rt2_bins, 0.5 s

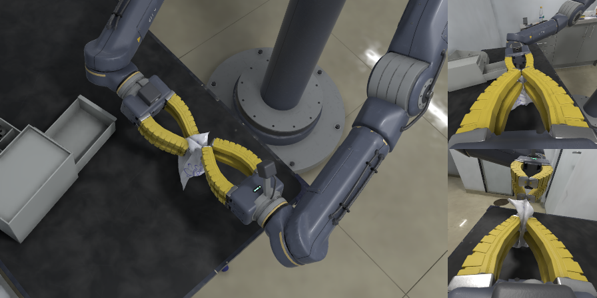R 685 144 97, -2 98 -20, 100 2 -1, 3. L 687 188 151, -10 -99 -12, -99 10 0, 0. Camera 1103 449 1115, -40 -22 -89, -68 73 12

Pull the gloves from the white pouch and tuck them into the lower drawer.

0 128 124 128 128 128 128 255 129 132 130 128 128 128 255
